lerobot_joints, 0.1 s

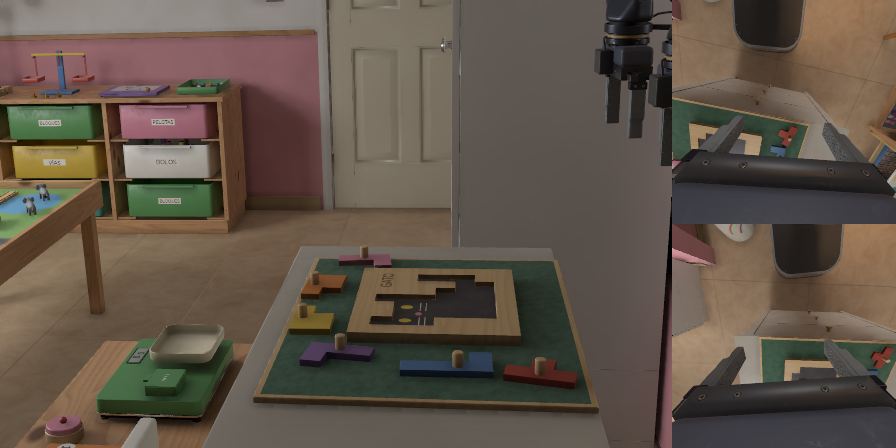R joints -8 11 9 100 -22 76 23, 403 -188 264, 0 0 -100, 0 100 0, 110. L joints -22 17 0 94 -19 77 27, 422 138 271, 0 0 -100, 0 100 0, 110. Torso joints 497. Base. Camera 842 1286 557, 1 -96 -29, -100 0 -3
{"right_j1.pos": -7.8, "right_j2.pos": 11.2, "right_j3.pos": 9.0, "right_j4.pos": 100.1, "right_j5.pos": -21.6, "right_j6.pos": 75.9, "right_j7.pos": 23.3, "right_grip.pos": 100, "left_j1.pos": -21.8, "left_j2.pos": 17.1, "left_j3.pos": -0.3, "left_j4.pos": 94.4, "left_j5.pos": -19.0, "left_j6.pos": 76.9, "left_j7.pos": 27.3, "left_grip.pos": 100, "t1.pos": 497.4, "forward.pos": 0.0, "left.pos": 0.0, "turn_left.pos": 0.0}

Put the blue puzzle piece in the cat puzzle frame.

{"right_j1.pos": -7.8, "right_j2.pos": 11.2, "right_j3.pos": 9.0, "right_j4.pos": 100.1, "right_j5.pos": -21.6, "right_j6.pos": 75.9, "right_j7.pos": 23.3, "right_grip.pos": 100, "left_j1.pos": -21.8, "left_j2.pos": 17.1, "left_j3.pos": -0.3, "left_j4.pos": 94.4, "left_j5.pos": -19.0, "left_j6.pos": 76.9, "left_j7.pos": 27.2, "left_grip.pos": 100, "t1.pos": 497.4, "forward.pos": 18.4, "left.pos": 0.9, "turn_left.pos": 4.2}
